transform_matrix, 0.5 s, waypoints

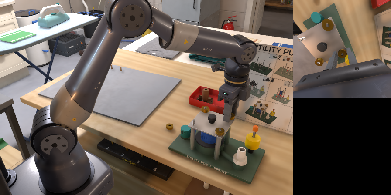R 455 -356 135, 0 0 -100, 99 -17 0, 32. Base. Camera -275 -528 651, 70 47 -53, 54 -84 -4
matrix: 0.167 0.986 -0.003 0.455 0.986 -0.167 0.000 -0.356 -0.001 -0.002 -1.000 0.135; gripper: 0.032
base: 0.000 0.000 0.000

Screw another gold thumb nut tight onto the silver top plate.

matrix: -0.488 0.873 -0.004 0.455 0.873 0.488 0.000 -0.356 0.002 -0.004 -1.000 0.135; gripper: 0.000
